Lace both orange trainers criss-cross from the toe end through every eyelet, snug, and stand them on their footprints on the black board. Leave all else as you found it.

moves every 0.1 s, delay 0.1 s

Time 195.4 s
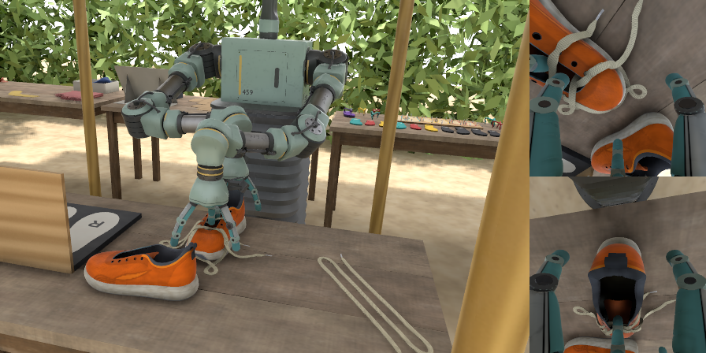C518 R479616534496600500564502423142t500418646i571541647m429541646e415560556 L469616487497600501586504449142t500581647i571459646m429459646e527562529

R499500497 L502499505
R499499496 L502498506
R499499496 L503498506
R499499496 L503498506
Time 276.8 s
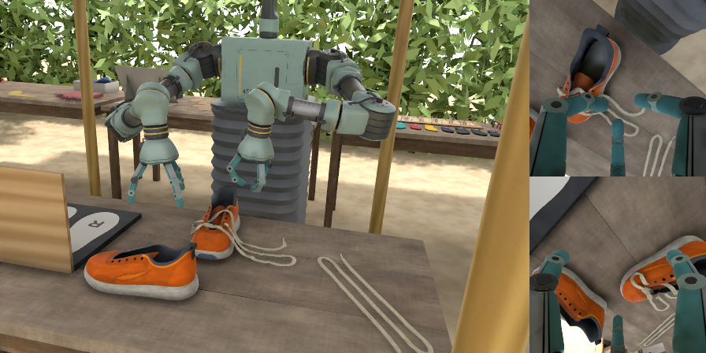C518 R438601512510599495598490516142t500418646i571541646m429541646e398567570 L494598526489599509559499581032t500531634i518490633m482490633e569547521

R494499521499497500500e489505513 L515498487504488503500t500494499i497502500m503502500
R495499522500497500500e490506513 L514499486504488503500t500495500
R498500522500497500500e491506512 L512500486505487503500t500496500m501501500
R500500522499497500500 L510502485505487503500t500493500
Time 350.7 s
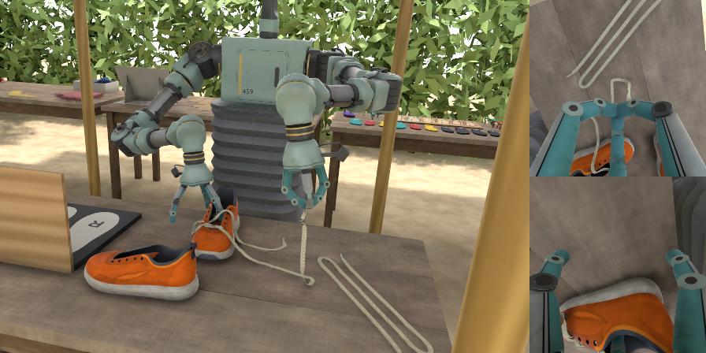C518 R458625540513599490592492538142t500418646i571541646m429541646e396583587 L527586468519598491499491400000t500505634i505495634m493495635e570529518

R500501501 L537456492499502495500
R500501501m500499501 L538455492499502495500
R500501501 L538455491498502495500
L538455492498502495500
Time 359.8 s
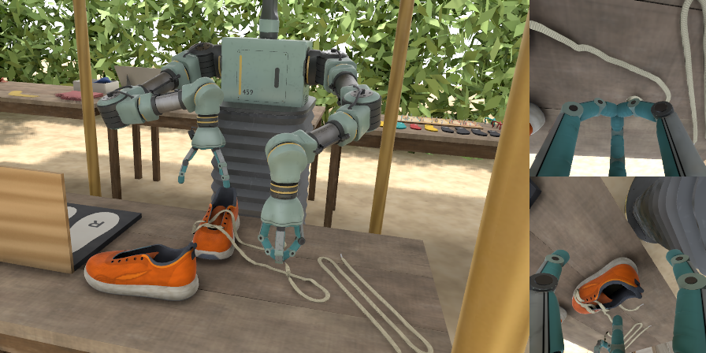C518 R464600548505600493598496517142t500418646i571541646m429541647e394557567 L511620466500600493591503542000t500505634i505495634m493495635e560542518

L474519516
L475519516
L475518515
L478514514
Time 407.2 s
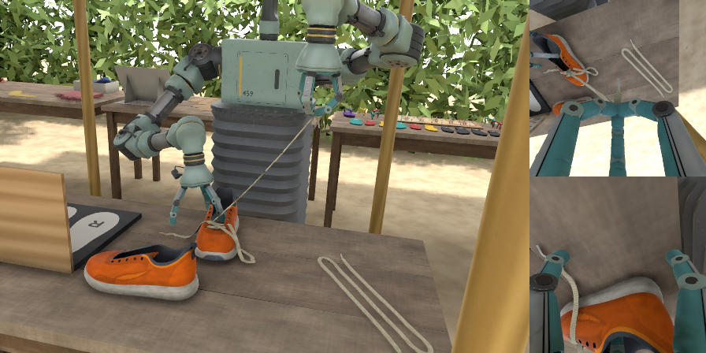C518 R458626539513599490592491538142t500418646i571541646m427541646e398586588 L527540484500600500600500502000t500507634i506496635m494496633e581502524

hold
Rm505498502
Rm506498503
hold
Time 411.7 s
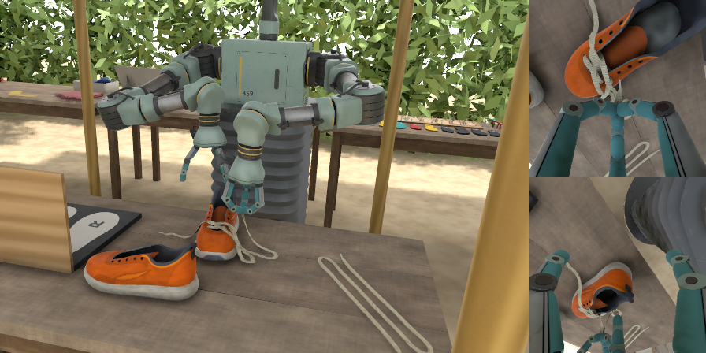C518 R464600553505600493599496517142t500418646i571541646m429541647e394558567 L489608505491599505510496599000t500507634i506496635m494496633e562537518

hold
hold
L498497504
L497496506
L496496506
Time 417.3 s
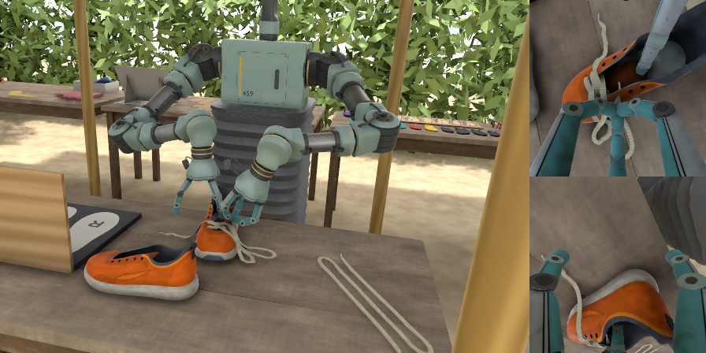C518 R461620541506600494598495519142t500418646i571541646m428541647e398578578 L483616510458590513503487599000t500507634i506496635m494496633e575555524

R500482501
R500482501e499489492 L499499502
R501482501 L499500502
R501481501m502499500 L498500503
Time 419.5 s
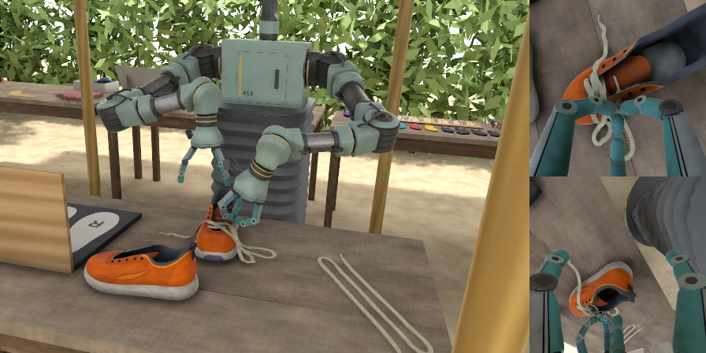C518 R463600551506600494597495524142t500418646i571541646m429541647e393560569 L483616510458590513503487599011t500514633i512494632m488493632e574555524

L504491499
L506489499
L506487498
L505481498
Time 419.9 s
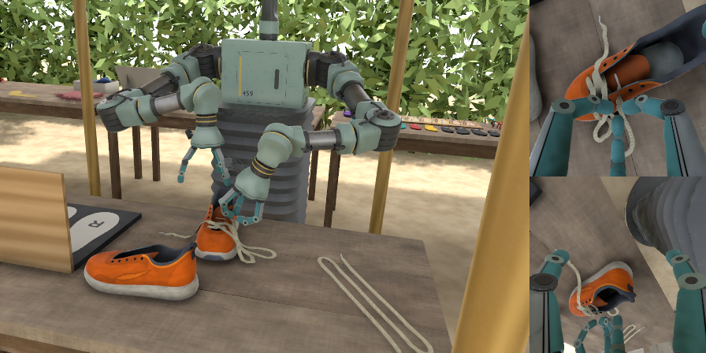C518 R463600551506600494597495524142t500418646i571541646m429541647e393560569 L484614510458590513503487599014t500515633i513493632m487493632e575554524

L504473497
L504467497
L504467497
L503476498
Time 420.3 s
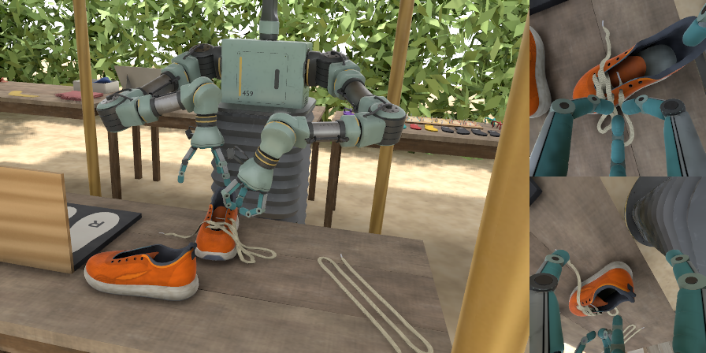C518 R463600551506600494597495524142t500418646i571541646m429541647e393560569 L485606509458590513503487599014t500515633i513493632m487493632e577549523

hold
hold
hold
hold
Lt500509500i507496500m493496500
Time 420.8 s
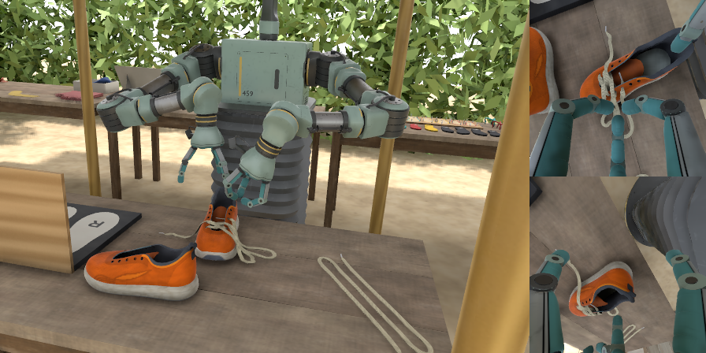C518 R463600551506600494597495524142t500418646i571541646m429541647e393560569 L486601508458590513503487599014t500515633i513493632m487493632e578545522

Lt500517500i515491500m486491500
Lt500518505i521488510m480488510
Lt500522513i520488513m480488513
Lt500525512i522487511m478487511
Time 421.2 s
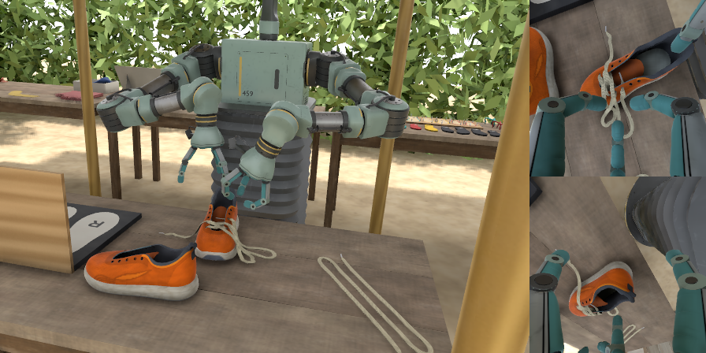C518 R463600551506600494597495524142t500418646i571541646m429541647e393560569 L486601508458590513503487599043t500530634i526485635m474485635e578545522

Lt500529507i524486505m476486505
Lt500528502i525486502m475486502
Lt500524500i520488501m479488501
Lt500514501i516491500m484491500
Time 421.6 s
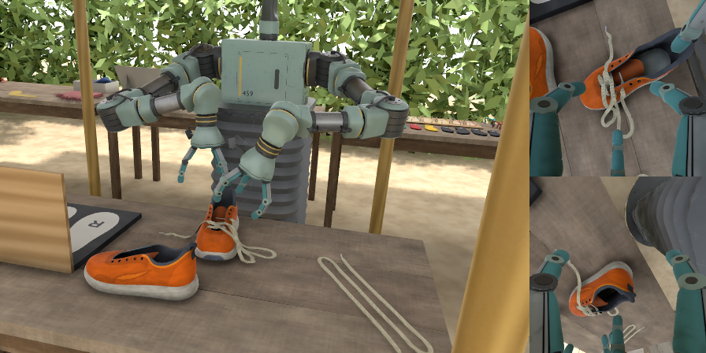C518 R463600551506600494597495524142t500418646i571541646m429541647e393560569 L486601508458590513503487599111t500564647i555468647m445468647e578545522

Lt500507500
R493499496500500499500 L505498505498503497500t500505499
R476499484500501497500 L514496512493511493500
R461499471501502496500 L521494520489519488500
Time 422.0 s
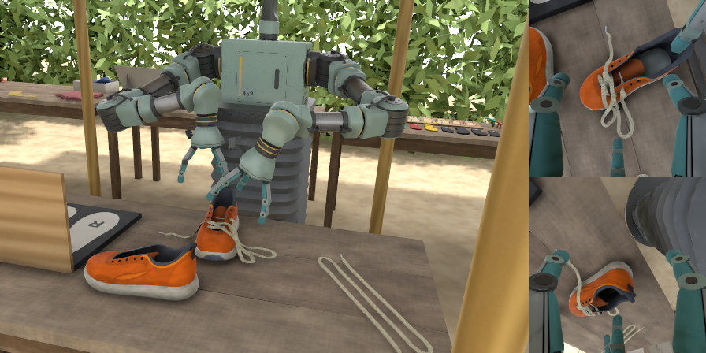C518 R462600551507600494597495524142t500418646i571541646m429541647e393560569 L486601508458590513504487599142t500579647i571459647m429459647e578545522

R452500461501503495500e476510530 L523494527488524486500t500501500
R455500455501503494500e487510521 L518494532489526484500
R463500449501504494500e497510510 L510496535490527484500
R475499444501504494500e510508495 L499496536491528484500
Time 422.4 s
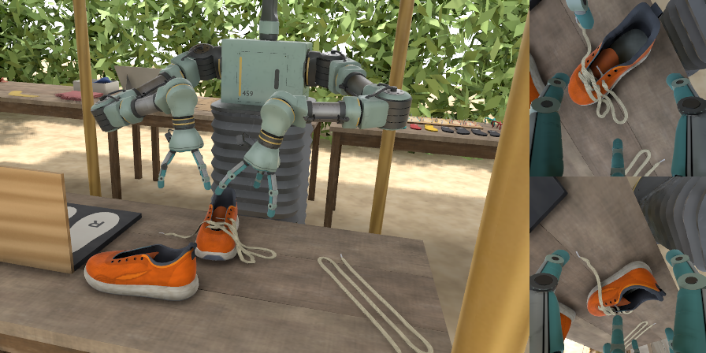C518 R449601539512599495597489521142t500418646i571541646m429541647e385562579 L494599515474596509526498596142t500582646i571459647m429459647e578539521

R490500440501503495500 L488497535493527484500
R505500439501503495500 L479498532494527483500
R519499441501503495500 L473499529496527483500
R531499445501503495500 L469499526497528482500
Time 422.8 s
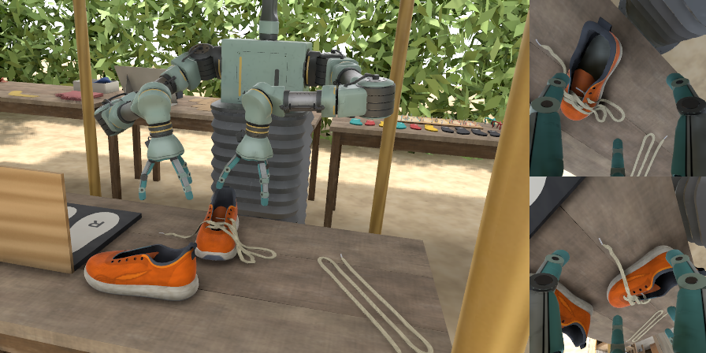C518 R442601520519598497597482517142t500418646i571541646m429541647e390564575 L492599527495600504556499583142t500582646i571459647m429459647e565532517

R540498450501503495500e554501463 L467500524499527482500e424489502
R547498454501503495500 L466500523500527482500e423492508
R551498459501503495500 L466501522501527482500e424497514
R547503467500503495500 L471505517502523485500
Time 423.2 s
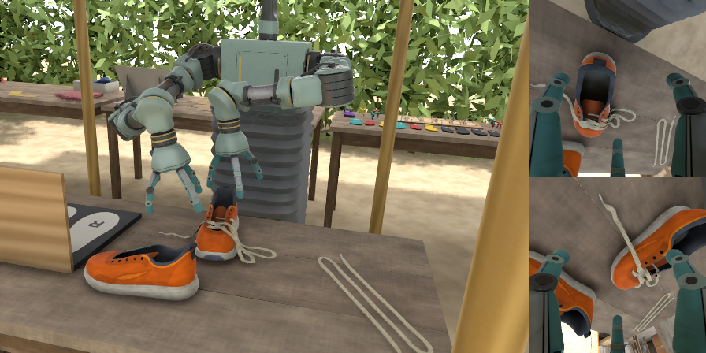C518 R453601502525597498596475513142t500418646i571541646m429541647e406564562 L482599535517599500578487561142t500582646i571459647m429459647e539527518

R533513481 L482514510501514491500
R517523493 L494524504501506496500
R507530500 L501530501
R504527502 L503528500
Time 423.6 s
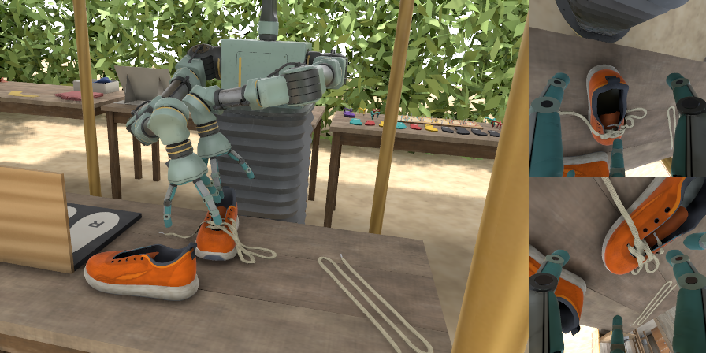C518 R464605493530595498595471510142t500418646i571541646m429541647e419565556 L475603539530595496586475544142t500582646i571459647m429459647e523529522

R504521502 L503521500
R503512502 L502514500
R502508501 L502509500
R501507501 L502508501
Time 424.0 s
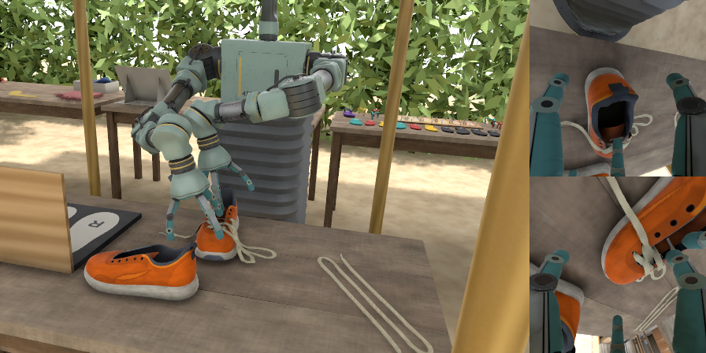C518 R466613493530595498595471510142t500418646i571541646m429541647e421570558 L475612539530595496586475544142t500582646i571459647m429459647e523536523

R501507501 L502507501
R502507501 L502507501
R503506501 L502506501
R503505501 L503506500
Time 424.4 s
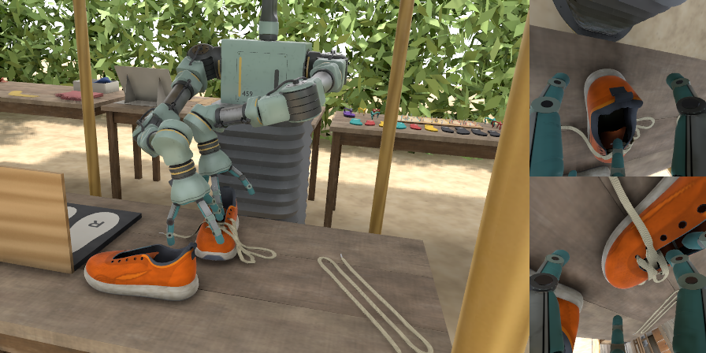C518 R466616493530596498595471510142t500418646i571541646m429541647e422571558 L476614539530595496586475544142t500582646i571459647m429459647e523538523

R503505501 L503506500
R502505502 L503506500
R503505502 L502505501
R502505501 L502505501e503510501
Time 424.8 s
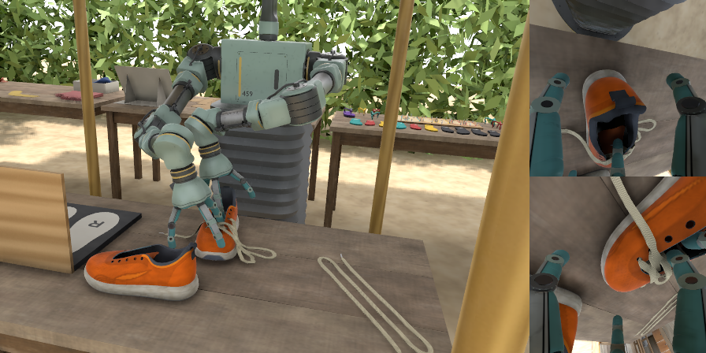C518 R466619493530596498595471510142t500418646i571541646m429541647e423572559 L476617538530595496586475544142t500582646i571459647m429459647e524540523

R503505501 L503505501
R502504501 L503505501
Lm499500500
hold
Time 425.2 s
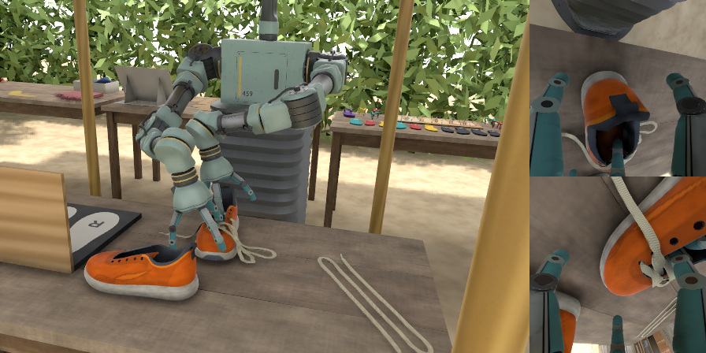C518 R467621493530595498595471511142t500418646i571541646m429541647e424573559 L477619538530595496586475544142t500582646i571459647m429459647e524543523

hold
hold
Ri500501500
hold
hold
Lm501500499
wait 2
Ri500499500
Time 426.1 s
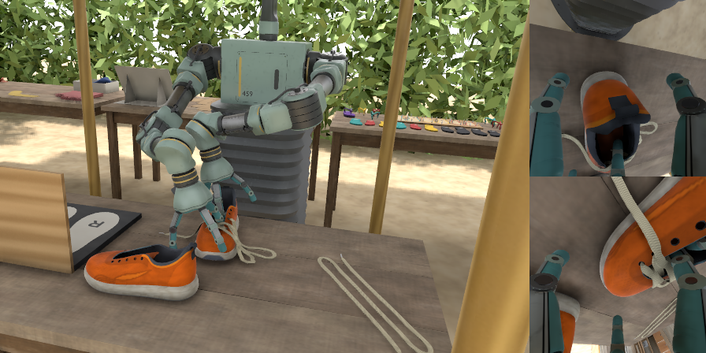C518 R467621493530595498595471511142t500418646i571542646m429541647e424574559 L477619538530595496586475544142t500582646i571459647m429459646e524543523

L502499500m501501501
R501498502 L502499499
R501498503 L502499497
L501499496
R501499504 L501499495m501500501
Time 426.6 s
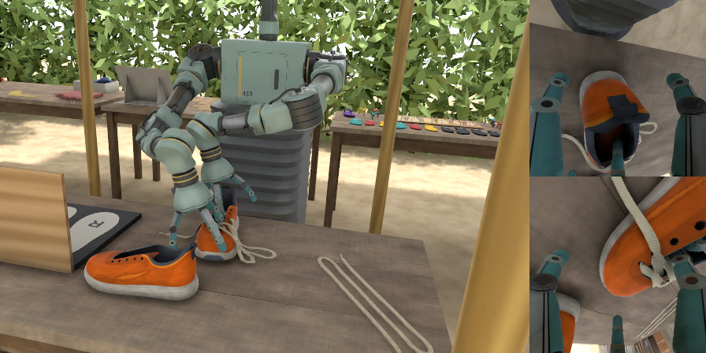C518 R467621493530595498595471510142t500418646i571541646m429541647e424574559 L477619538530595496586475544142t500582646i571459647m429459646e525543523

R502499505 L501499495
R501499506 L501499495
R501499505 Lm500499500
hold
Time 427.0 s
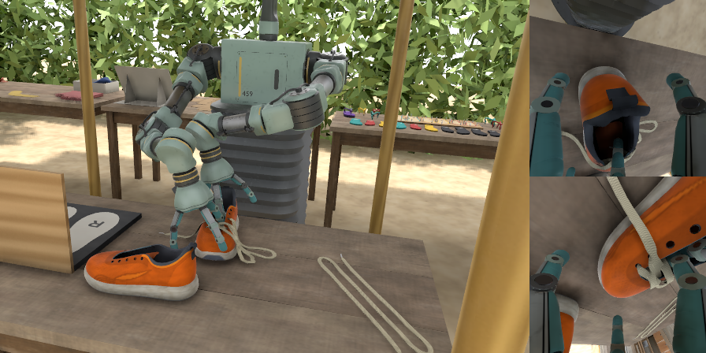C518 R467621494530596498595471510142t500418646i570540647m429541647e423574560 L477619536530595496586475544142t500582646i571459647m431461648e525543523

R501496503501500501500i503501499 L500497500500500501500m497497499
R500494502501500502500i504502499 L500496500500500502500
R499493502500500504500i505502499 L499495501500500504500m496496498
R498494502500500505500i506502498 L498495501500500505500m495495497
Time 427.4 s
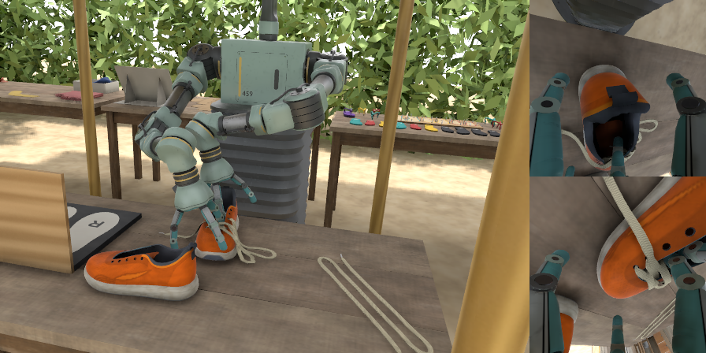C518 R467621495529596498595472510142t500418646i567540648m429541647e423574560 L477619536529596496586476544142t500582647i571459647m432461648e526543523

R497494502500500505500i507502497 L498496501500500505500
R497494502500500505500i507502497 L497496501500500505500m494494497
R497494503500499505500i508502497 L497496501500500505500m494494496
R497494503500499505500i509502496 L497496501501500506500m494494496
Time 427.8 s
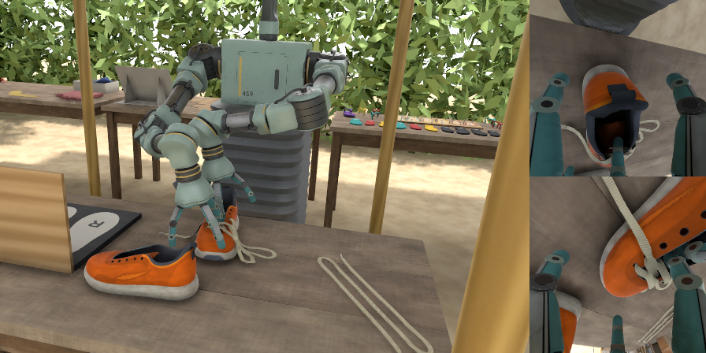C518 R466619495523597498597477509142t500418646i567541648m429541647e423572559 L476618536524597496587480544142t500582647i571459647m431461648e528543522

R497494503500499506500 L497495501501501506500m494494496
R498493503500500507500i510502496 L497494501501501507500m493493496
R498492503500500507500i511502495 L497493501500501507500
R498490503500500507500 L498492500500500507500m493493496
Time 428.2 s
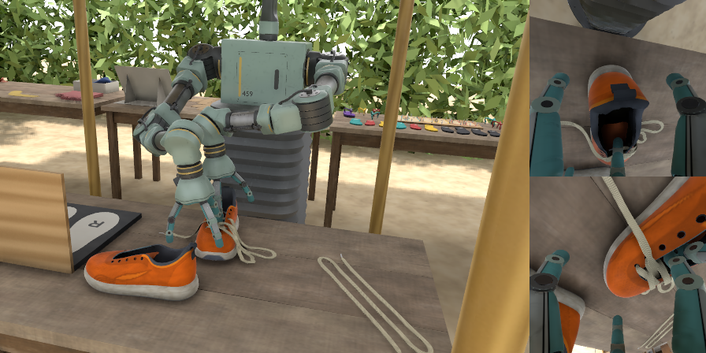C518 R465618495517599499598483510142t500418646i568540648m429541647e423570558 L475617537518598497589485544142t500582647i571459647m431461648e531543521

R499489503501499505500i511503495 L498490500500500506500m492493495
R500487503 L499488500
R501485503500499502500i512504495 L499486500m491494495
R501484503i512504494 L499485500
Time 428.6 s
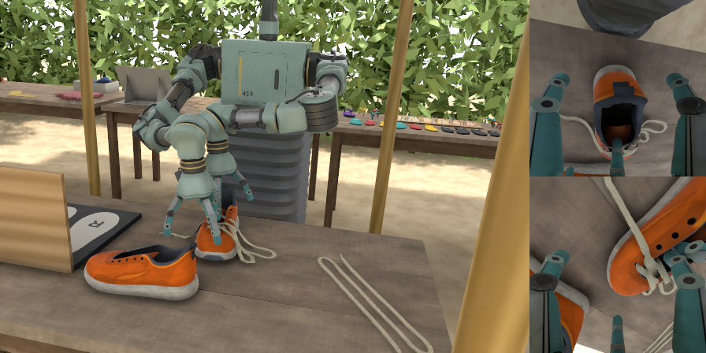C518 R464615495510599499599490509142t500418646i569539648m429541647e423567556 L474614537511599498590491544142t500582647i571459647m431459647e534543520

R500484503 L499484500499500501500m490493495e501495499
R499483503i512505494 L499483500e501495499
R498482504i513506494 L498482500m489493494e500493499
R497480505 L496480500500500501500e499486498
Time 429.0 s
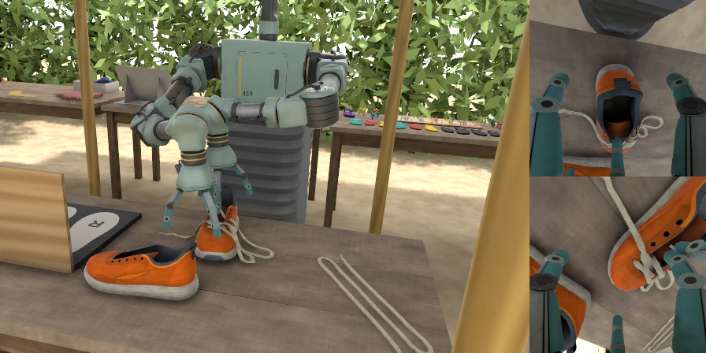C518 R463610495509600499599491510142t500418646i570539647m429541647e421565555 L474610537510599498590492544142t500582647i571459647m431459647e535540520

R496478505 L494478500m489494494e497483498
R496479505501499500500i513505493 L494479501m488493494e495484499
R498485505 L496485501e495490500
Ri514506493 Lm488492493e498495500
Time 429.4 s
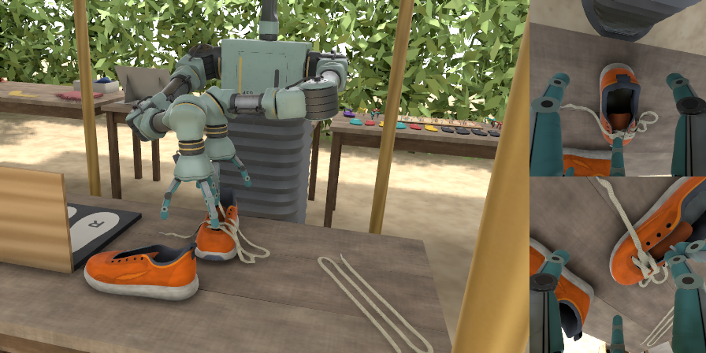C518 R462604496509600499599491509142t500418646i569540648m429541647e419561554 L472604538509600498590493544142t500582647i571459647m431460647e533535519

R501496503i515506492 L500496499m488493493
hold
Ri515506492 Lm487492493
hold
R498496505i516506492 L497496500m487492493
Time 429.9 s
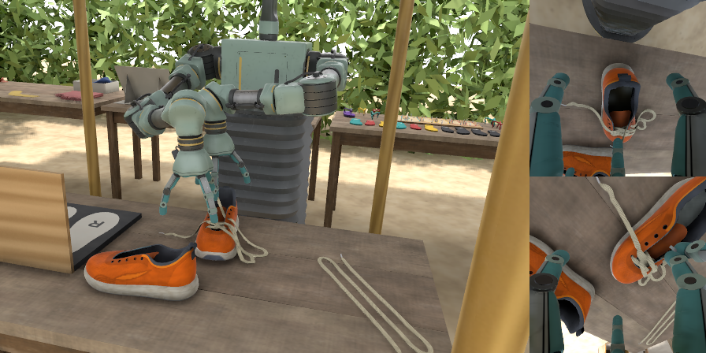C518 R461602496509600499599491510142t500418646i569540647m429541647e418559554 L472602538509600498590493544142t500582647i571459647m430460647e533533519

R493493507 L492493502
R488489510500500500500e488498504 L487489504m487491492
R485487511i517506491 L485487505m487491492
R484485512 L484485506499501500500
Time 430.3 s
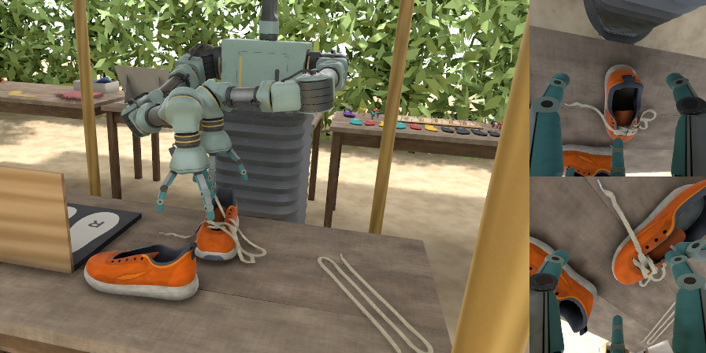C518 R459600498508600499599492509142t500418646i570541647m429541647e416559554 L469600540509600498590493544142t500582647i571459647m430460647e530532520

R482483512501501500500 L483484506499502501500
R481482512i517506491 L483482506499503501500
R480481512501502501500 L482482506499503501500m486490491
R480481512501502501500i517507491e487490502 L483481506500503501500e485493505
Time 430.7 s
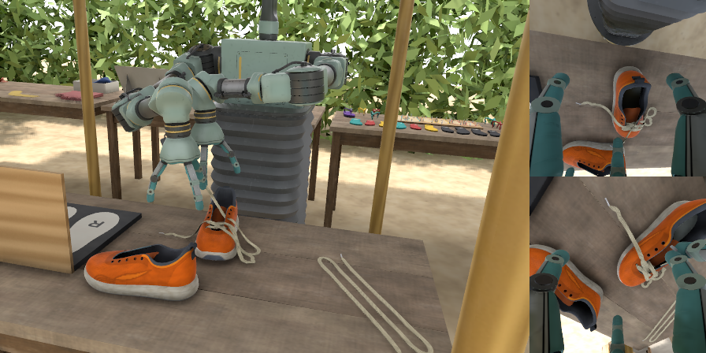C518 R452595501508600499599492507142t500418646i570541647m429541647e409556556 L463595543509600498591493542142t500582647i571459647m430460647e525528521

R480481512501502501500e481487506 L482481506500503502500m485490491
R481481513501502500500i517507491 L483481506500503502500m485490491
R480481513501502500500 L483482506499503502500
R478480514501502501500i517506490 L481481507499503502500
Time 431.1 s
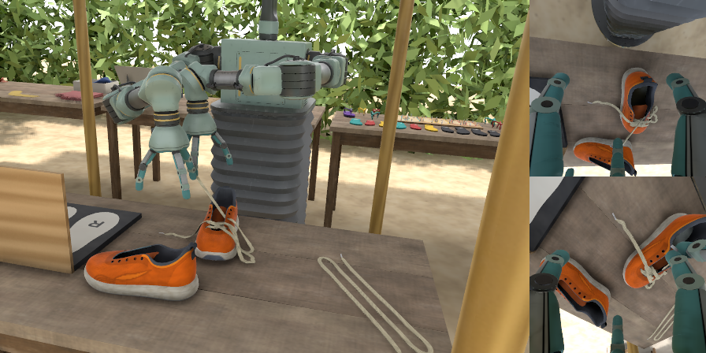C518 R445589504507600499600494504142t500418646i570541647m429541647e402551559 L457589546507600498592494539142t500582647i571459647m430460647e520525523

R475480515501502501500i518506490 L477481508499504502500
R471480517501503502500 L475480509500504502500
R469480518501503501500 L473480510500505502500m485490490
R469480518501504501500i518507490 L473480510499505502500
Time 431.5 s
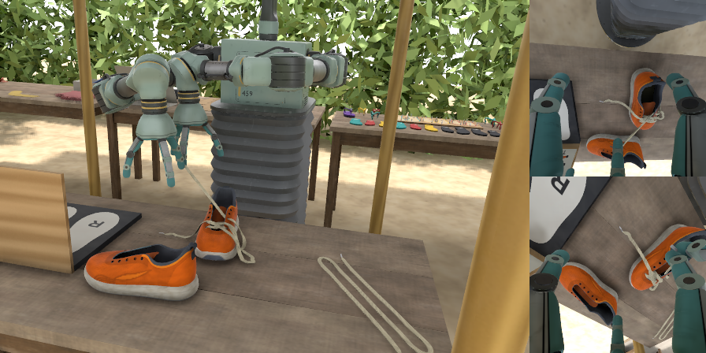C518 R435583508505600499600495500142t500418646i570541647m429541647e394545562 L450583549505600498593496535142t500582647i571459647m430459647e513521526

R469480518501504501500e477485516 L473481510499505502500
R469480518501504502500i518507490e478486517 L474481510499504502500m484489490
R469480518501504502500e479486517 L474481510500504502500
R472491517501503501500 L476491509500504503500m484488490
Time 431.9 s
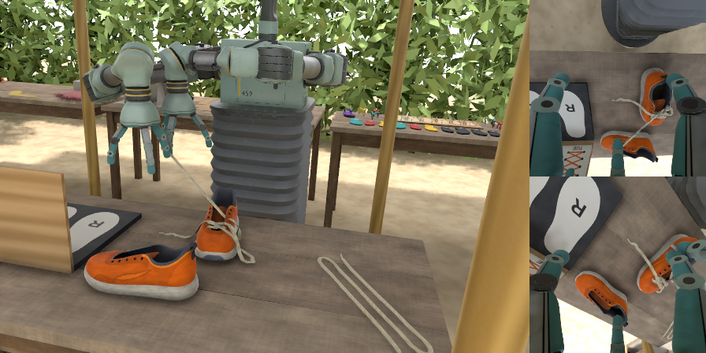C518 R424577513502600499600497495142t500418646i571541647m429541647e385539568 L441577554504600498595497530142t500582647i571459647m430460646e506517531

R478508515501503501500 L481509506500505502500e484519509
R482525513501503501500 L485525504499504502500m483488490e488531506
R485533511501503501500i517506489 L487534503499504502500
R489541510 L490541501499503502500
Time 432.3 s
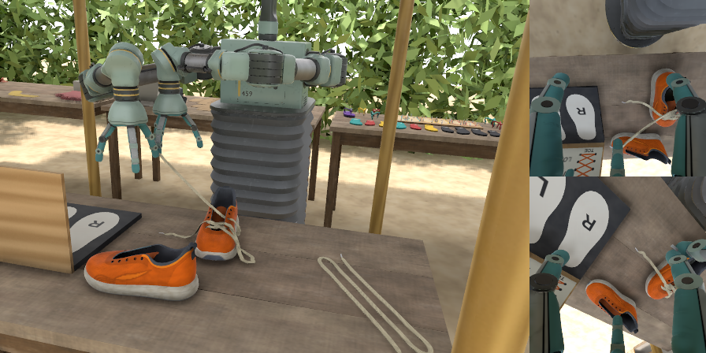C518 R415580517501600499599499490142t500418646i571541647m429541647e380540574 L434581557502600498597499526142t500582647i571459647m429459647e500520535

R494549508 L493549500
R498558506e509549511 L497557499
R501561504501499500500i520508489e513551511 L499561498
R502563504i520508489e516551511 L499562497
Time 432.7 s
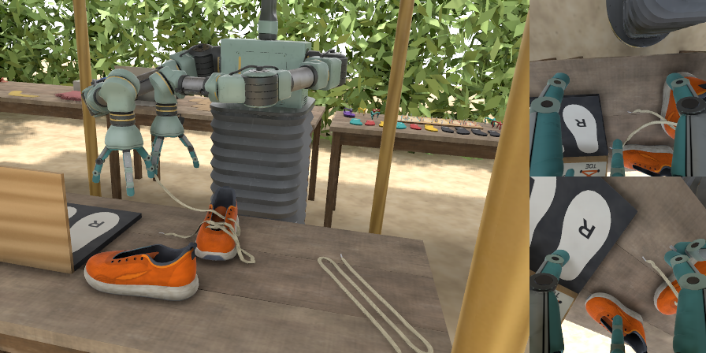C518 R412597519500600499599500488142t500418646i569540646m429541647e380551579 L431598559501600499597500524142t500582647i571459647m428458646e498533537

R502562504e517548512 L500562497
R502558505i521509489 L500557498m486491491
R503551505 L500550497
R501536500 L502536501
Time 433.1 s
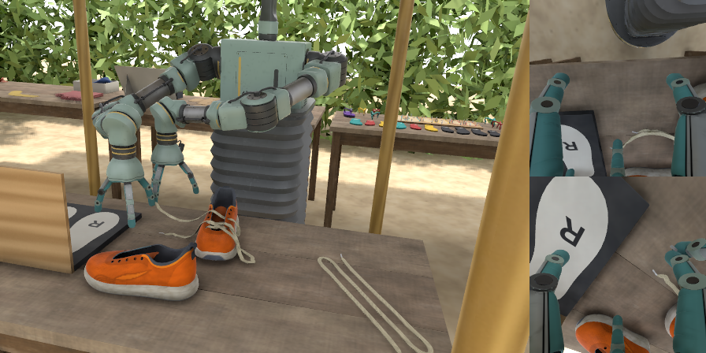C518 R412618519500600500599500488142t500418646i570540647m429541647e385567583 L431618559500600499597500524142t500582646i571459647m428458647e498549540

R499520494 L505520506
R496506487i520508488 L508506512
R495498484 L509498516
R495491485i511504493 L508492515m492494494
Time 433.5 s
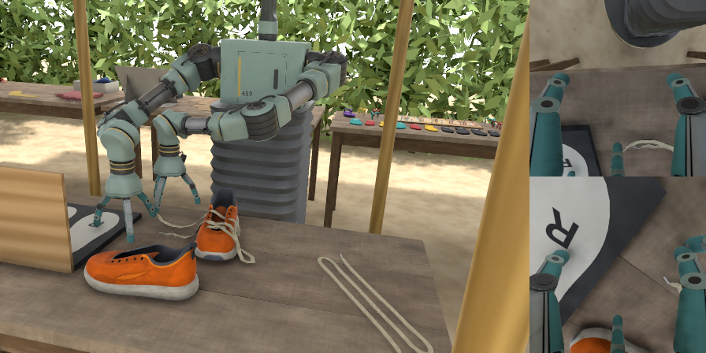C518 R411625516500600500599500489142t500418646i582545641m429541647e388573583 L432625561500600498597500524142t500582646i571459647m421453642e499555542

R497485490i503501498 L505487511m498499498
R499478495i489496507 L503480506m509506505
R500474499i484494510 L502474503m512508507
R500476501i485494508 L501476502m510507506
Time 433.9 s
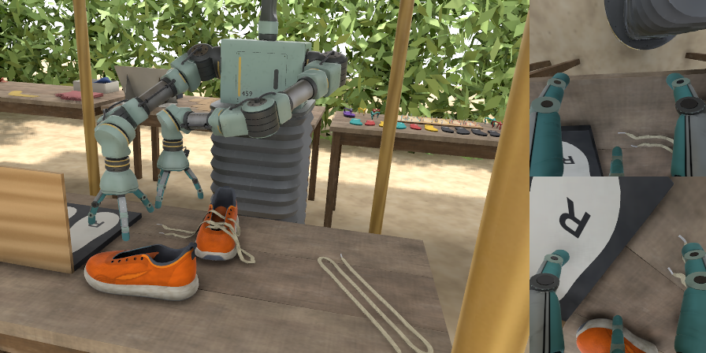C518 R409621513501600500599499489142t500418646i583546640m429541647e389570580 L434621564500600498597501524142t500582646i571459647m421453641e499553541

R501484501 L501484501m506504504
hold
hold
hold
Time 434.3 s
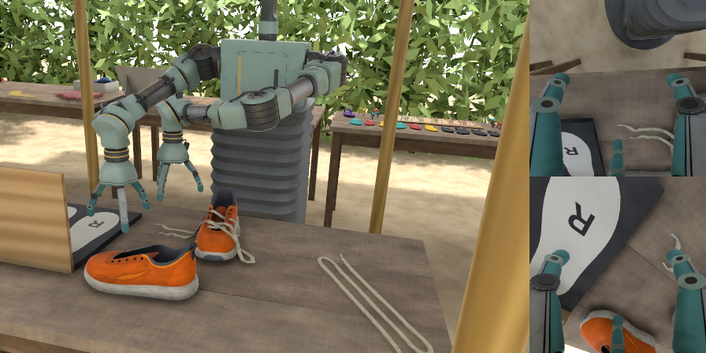C518 R409616513500600500599500489142t500418646i571541646m429541647e388567579 L434616565500600498597501524142t500582647i571459647m429458646e498548539

hold
hold
R502498501
R502497501
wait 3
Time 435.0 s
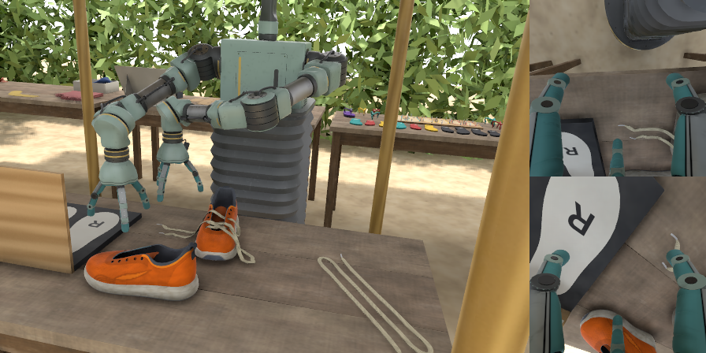C518 R409616513500600500599500489142t500418646i571541646m429541647e388567579 L434616564500600498597500524142t500582647i571459647m429459647e498548539

R508481501t500505500i495497500m505498500 L506481496e505492494
R515467502t500512500i489494500m511494500 L513465489500501500500
R517468503500497500500i490494500 L527457478499508501500
R515483504500493500500t500509500i490495500m509495499 L541463471499516502500
R511497504500490500500t500506500i490494500m509495499 L551471465498521503500
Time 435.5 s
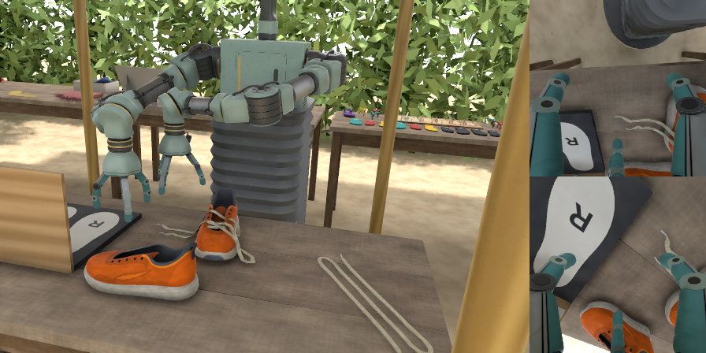C518 R413608513500600500599500490126t500429647i562535647m438536647e386562577 L437608561500600498598501522142t500582647i571459647m429459647e502543535

R510501503500489500500t500505500i490494500m510494500e507509498 L555476463498523503500e563496469
R509503503500489500500t500505500i490494500m510494500 L556481462498524503500
R509503504500489500500t500507500i490494500m511494500 L557485462497524502500
R508503504500489500500t500508500i490494500m510494500 L558491462497524502500
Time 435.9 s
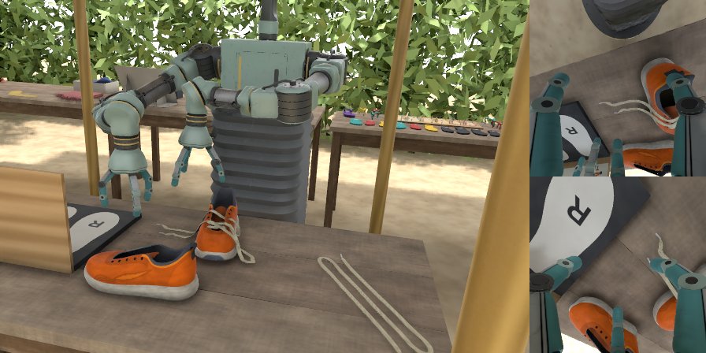C518 R416608514501600500600499502104t500436647i550529647m450529647e388563577 L454599548495600496600505496142t500582647i571459647m429459647e522540524

R508502504500488500500t500509500i490494498m510494498 L558495461496523502500e571515490
R509502504500488500500t500509500i490494494m510494494 L559501461496523502500
R509502504500489500500t500509500i490494490m510494491 L559506461496523502500
R509502504500489500500t500508500i489494488m511493488 L558511461496524502500
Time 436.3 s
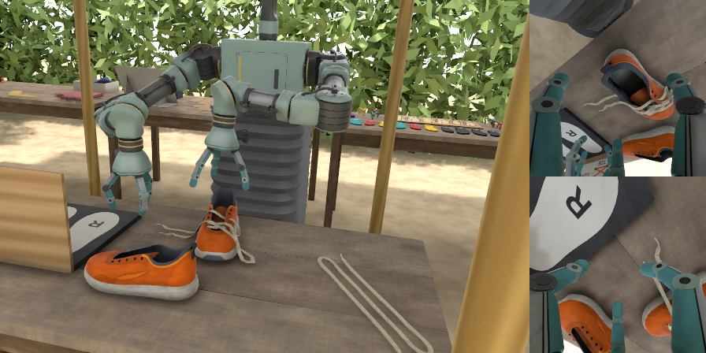C518 R418610515500600500599499515077t500447647i537521644m463522644e389565577 L473597534490599494595507469142t500582647i571459647m429459647e546543519

R509502504500489500500t500511494i490495492m510494492 L554516464496522502500
R509502503500489500500t500512490i491495496m509495495 L537521475497516502500
R508503503500489500500t500511489i492495499m509495499 L518526488
R507503503500489500500t500512491i489493499m511494499 L502528498499503500500e502530511
